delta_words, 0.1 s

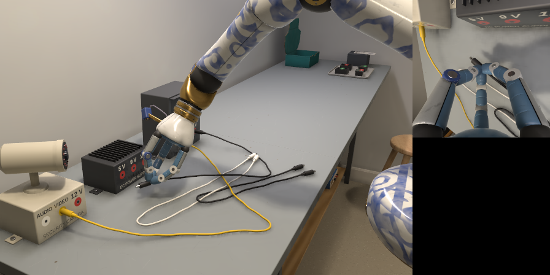R -116 404 798, -47 83 -30, 70 56 44, 0, tips 0 -5 146, 8 4 146, -6 4 146. Base. Camera 455, 0 36 93, 100 -1 0

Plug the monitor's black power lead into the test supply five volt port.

R left 1 up 7 near 1 cw 5 open 4t500512492i483491488m517489487 B500500500
